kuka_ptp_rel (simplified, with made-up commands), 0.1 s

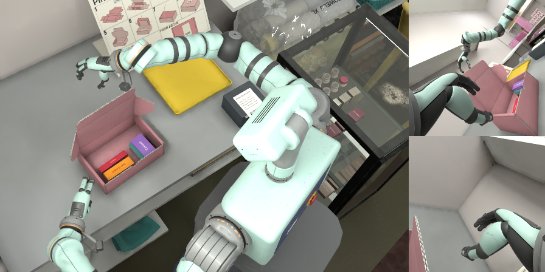R joints 85 31 -52 84 69 -78 76, 607 44 1172, 23 25 -94, 91 29 30, 47, tips 13 10 104, 18 70 105, 3 71 105. L joints 4 49 8 111 131 -64 -40, 428 264 1031, 35 -58 -74, -38 63 -67, 49, tips 13 -8 104, 18 -70 105, 3 -71 105. Torso joints 300. Base. Camera -76 549 2340, 24 -42 -87, -80 -60 7

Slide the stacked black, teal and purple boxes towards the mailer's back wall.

R: PTP_REL {A1 -0.28, A2 0.81, A3 -0.70, A4 3.89, A5 -1.91, A6 -3.61, A7 5.35}
R: GRIP(34.7)
R: SET_thumb({thumb_x 1.0, thumb_y 1.4, thumb_z -0.2})
R: SET_index({index_x 0.0, index_y 3.2, index_z 0.0})
R: SET_middle({middle_x 0.0, middle_y 6.9, middle_z 0.0})
L: GRIP(49.3)
